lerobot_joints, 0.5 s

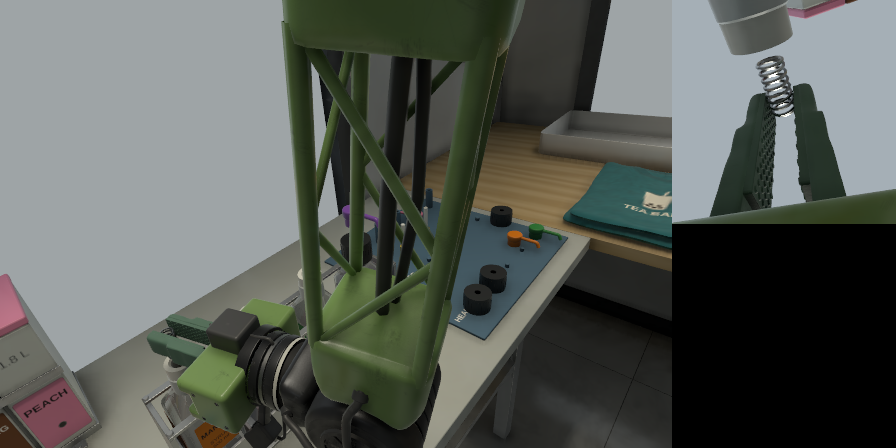R joints -18 37 134 160 81 3, 796 326 223, 79 62 0, -62 79 0, 15. Torso joints 543. Base. Camera 423 266 500, 80 -34 -49, -45 -88 -13
{"j1.pos": -18.1, "j2.pos": 37.0, "j3.pos": 133.6, "j4.pos": 159.9, "j5.pos": 81.1, "j6.pos": 3.4, "grip.pos": 14, "t1.pos": 543.0, "forward.pos": 0.0, "left.pos": 0.0, "turn_left.pos": 0.0}

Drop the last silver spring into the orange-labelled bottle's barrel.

{"j1.pos": -18.1, "j2.pos": 39.4, "j3.pos": 133.7, "j4.pos": 160.1, "j5.pos": 83.4, "j6.pos": 2.5, "grip.pos": 11, "t1.pos": 543.1, "forward.pos": 0.0, "left.pos": 0.1, "turn_left.pos": 0.0}
